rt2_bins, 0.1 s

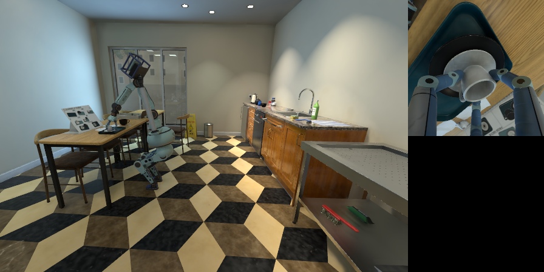R 393 184 52, 37 9 -92, 89 26 38, 52, tips 0 -34 146, 30 18 146, -29 18 146. Base. Camera -691 1984 493, 2 -96 -27, -100 -3 2

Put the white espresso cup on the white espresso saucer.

0 128 128 128 128 128 128 164 128 126 129 131 129 129 125 130 129 128 128 128
